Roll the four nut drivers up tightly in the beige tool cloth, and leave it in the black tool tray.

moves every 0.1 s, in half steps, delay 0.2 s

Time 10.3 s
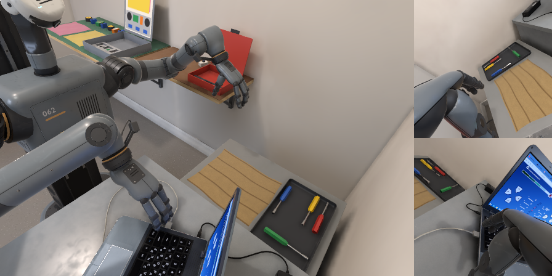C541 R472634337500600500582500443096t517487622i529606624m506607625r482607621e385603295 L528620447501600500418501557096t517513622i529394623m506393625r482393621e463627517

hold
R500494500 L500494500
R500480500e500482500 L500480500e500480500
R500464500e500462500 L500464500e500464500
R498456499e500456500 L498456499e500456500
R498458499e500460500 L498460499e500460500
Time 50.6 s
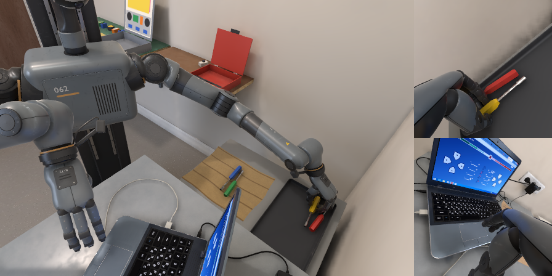C541 R444624321500600500546500411096t517487622i529606623m506607625r482607621e347592325 L611683375499600500425499566014t516470623i525438625m506440625r487460563e525628449

L460454515505498506500e504480549
L436474526508496509500
L416492535509496513500r500499497
L406502540510496514500
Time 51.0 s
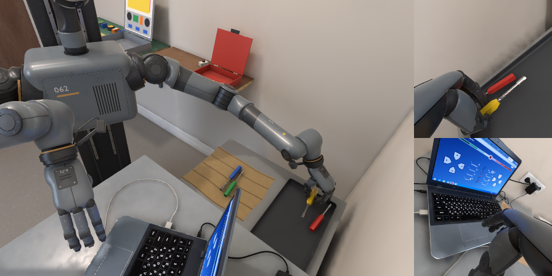C541 R444623321500600500546500411096t517487622i529606623m506607625r482607621e347592325 L603673379496600504424495565014t516470624i525439625m506440625r487460560e526624460

L404502540510494514500
L404502540510494516500
L404502540510496516500i499507498r500499499
L404504540510496516500
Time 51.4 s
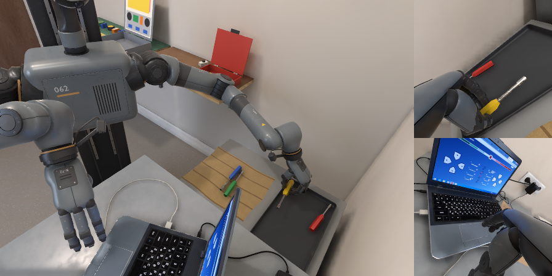C541 R444624321500600500546500411096t517487622i529606623m506607625r482607621e347592325 L585674387488599510423484561014t516470624i525439625m506440625r487459557e523623473

L404504540510494516500
L407506538510494514500
L414510536510496514500
L431522533507498511500
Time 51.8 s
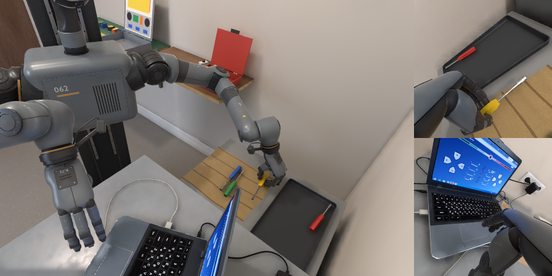C541 R444624321500600500546500411096t517487622i529606623m506607625r482607621e347592325 L561675397477596516422472556014t516470624i525439625m506440625r486458556e517620487

L450534527505498506500e482500526
L472536517
L489528507
L498514501
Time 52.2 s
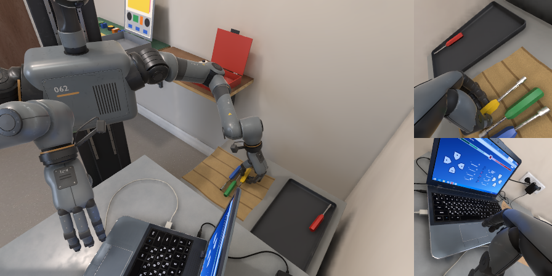C541 R444623321500600500546500411096t517487622i529606623m506607625r482607621e347592325 L550681403472594520423466554014t516470624i525439625m506440625r486458556e514620493

hold
L500500500
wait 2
L498500501500502500500
L497500503500506500500
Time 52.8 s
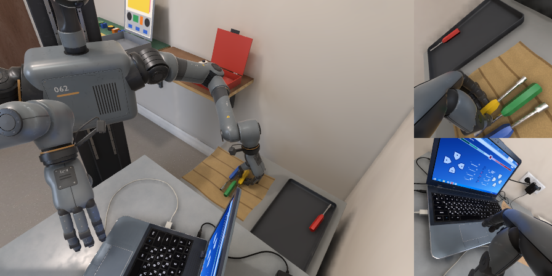C541 R444624321500600500546500411096t517487622i529606623m506607625r482607621e347592325 L549683403472594520423466554014t516470624i525439625m506440625r486458556e513621493

L497500503500508500500
L495498503500508500500
L495498503500508500500
L494500505500510500500
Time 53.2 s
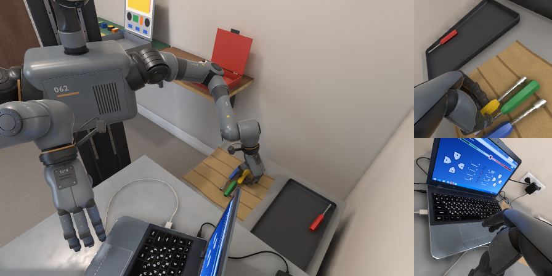C541 R444624321500600500546500411096t517487622i529606623m506607625r482607621e347592325 L549683403473594521426466557014t516470624i525439625m506440625r486458556e513620493

L495500503500508500500
L498498501500504500500
L499498502500502500500
L500500500
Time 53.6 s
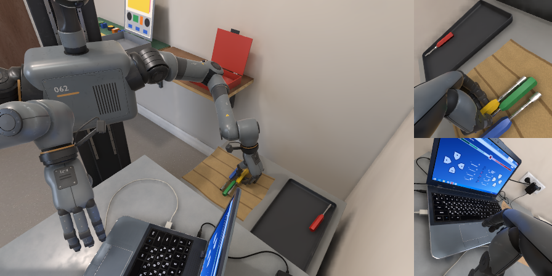C541 R444624321500600500546500411096t517487622i529606623m506607625r482607621e347592325 L548683404474594523429466562014t516470624i525439625m506440625r486458556e513620494

hold
Lt502486496i500506499m500507497r500499500
hold
L498500501500502500500
L497500503500504500500i499509497
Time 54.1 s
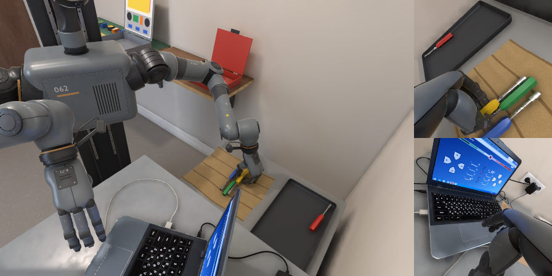C541 R444624321500600500546500411096t517487622i529606623m506607625r482607621e347592325 L548683404474594523430466562014t517470624i525439625m506440625r486457556e513620494

L497500503500506500500
L498502501
L498502499500502500500
L500500500
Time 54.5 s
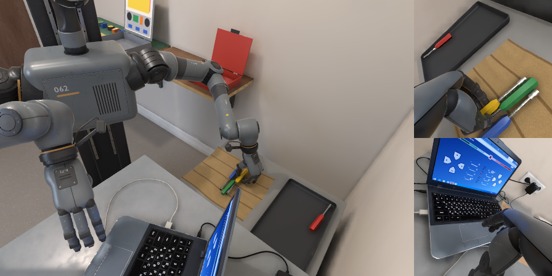C541 R444624321500600500546500411096t517487622i529606623m506607625r482607621e347592325 L547683405475594523431466564014t517470624i525439625m506440624r486457556e512619495

hold
hold
L500498500
L500494500t501489497i500504498m500503498r500501502
L500488500t501497499i500499499m500498499r500503506
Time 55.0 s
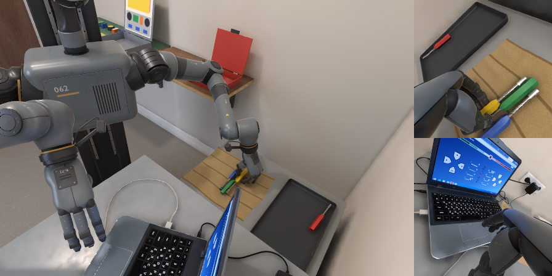C541 R444624321500600500546500411096t517487622i529606623m506607625r482607621e347592325 L547683405475594524432466565014t517470624i525439625m506441624r486457556e512619495

L501480498t500502500i500495500m500494500r500501506
L511464491498500499500i500495500m500494500r500502507
L527452481497500497500t500503500m500495501r500501506
L551466463495502494500t500502500m500498500r500501504
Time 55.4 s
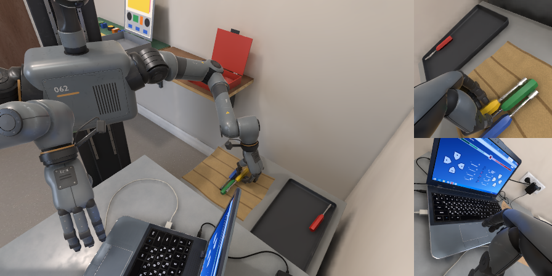C541 R444624321500600500546500411096t517487622i529606623m506607625r482607621e347592325 L548679404476594523432466565019t517471623i525435625m506436624r487459563e513618495

L572488449492502491500t500501500
L583498442490502491500
L583500442490502491500
L581500441490502491500
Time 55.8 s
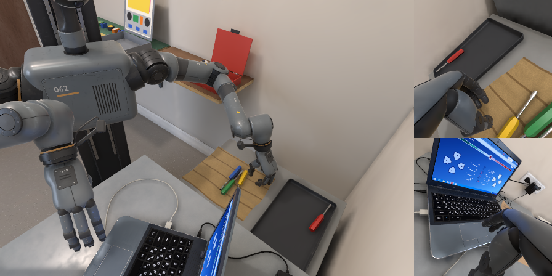C541 R444624321500600500546500411096t517487622i529606623m506607625r482607621e347592325 L563674394481596519431473567023t517473623i525433625m506434624r487460567e519618485

L581500441490502491500
L581500441489502488500
L581500441489502488500
L581500441491502489500
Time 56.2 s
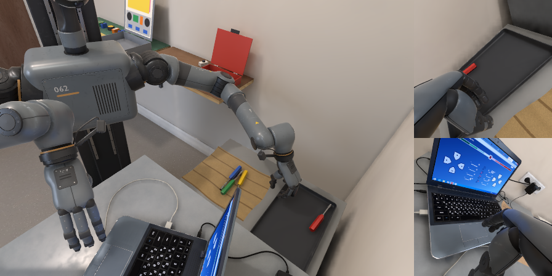C541 R444624321500600500546500411096t517487622i529606623m506607625r482607621e347592325 L578674382486598513431481570023t517473623i525433625m506434624r487460567e523621474

L581500441491504489500
L578502442489504488500
L575500446489502488500
L562500454493500489500
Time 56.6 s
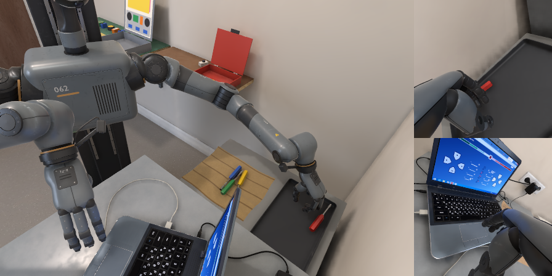C541 R444624321500600500546500411096t517487622i529606623m506607625r482607621e347592325 L596673369493600506431490572023t517473623i525433625m506434624r487460567e526624456

L546500466494500492500
L524502482
L508502494
hold
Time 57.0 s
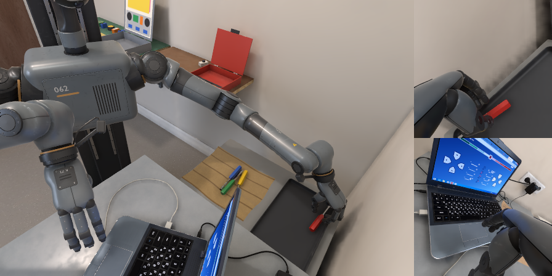C541 R444624321500600500546500411096t517487622i529606623m506607625r482607621e347592325 L609673359498600501432498573023t517473623i525433625m506434624r487460567e527622437

hold
L494510506506502506500t500503500i500497500m500497500
L490520512512502510500t500504500m500496500
L493524508510500507500i500497500
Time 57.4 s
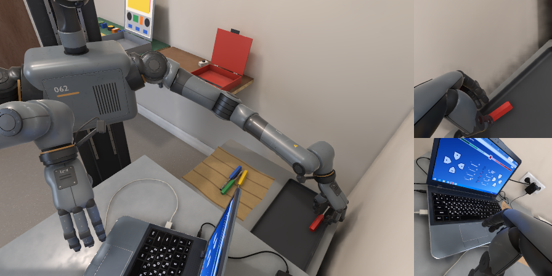C541 R444624321500600500546500411096t517487622i529606623m506607625r482607621e347592325 L609674360498600501432498573023t517473623i525433625m506434624r487460567e527622437

L496522505505500504500
L499514504
L497506503
L489500507
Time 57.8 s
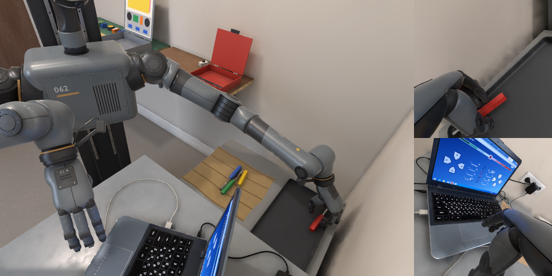C541 R444624321500600500546500411096t517487622i529606623m506607625r482607621e347592325 L607679362493599508432490573030t516477624i526430625m506430624r487460567e526622433

L482500518
L477500522
L475504522m500501501
L475506520501500502500
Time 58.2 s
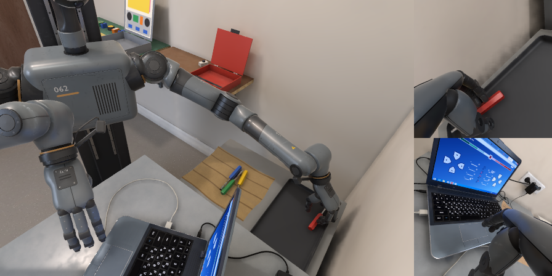C541 R444623321500600500546500411096t517487622i529606623m506607625r482607621e347592325 L604678364494600507432491573030t516477624i526430624m506429624r487460567e526624441

L478506518
L486504512
L497498503
L509482492496500499500
